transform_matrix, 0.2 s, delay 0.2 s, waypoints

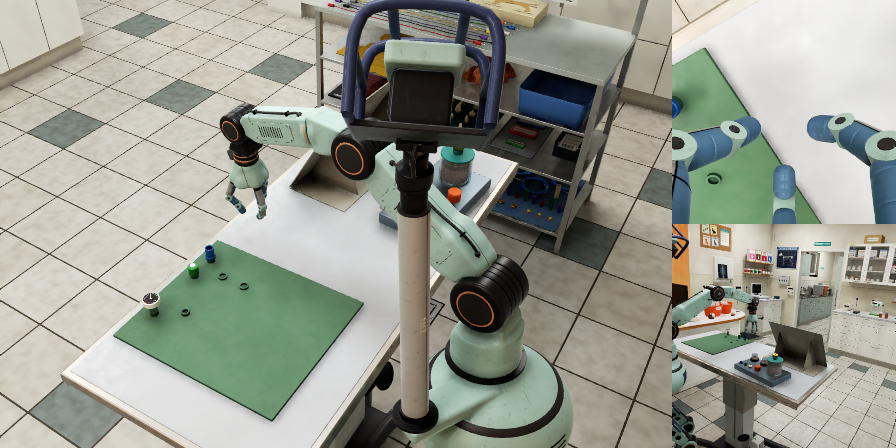R 584 240 116, 0 -4 -100, -45 -89 4, 40, tips 0 -28 146, 24 14 147, -24 14 147. Base. Camera -721 733 1225, 67 -37 -64, -49 -87 0
matrix: 0.892 -0.453 -0.005 0.584 -0.452 -0.891 -0.040 0.240 0.014 0.038 -0.999 0.116; gripper: 0.040; thumb: 0.000 -0.028 0.146; index: 0.024 0.014 0.147; middle: -0.024 0.014 0.147
base: 0.000 0.000 0.000

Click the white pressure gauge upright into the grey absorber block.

matrix: 0.898 -0.441 -0.001 0.602 -0.441 -0.898 -0.007 0.265 0.002 0.006 -1.000 0.099; thumb: 0.000 -0.027 0.146; middle: -0.025 0.014 0.147
